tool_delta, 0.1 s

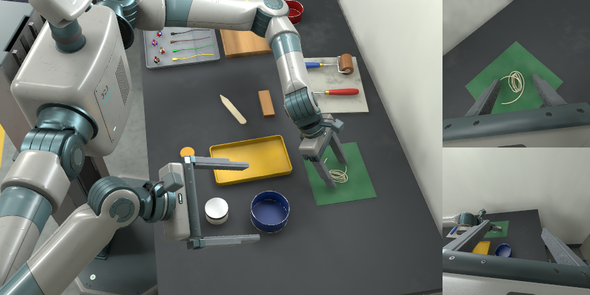R 31 812 435, 84 49 26, 12 29 -95, 128. L 303 1167 718, 47 85 -24, -47 0 -88, 80. Camera 1191, -2 82 57, 100 2 0

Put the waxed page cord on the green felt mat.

R500500500500500500500 L500500500500500500501
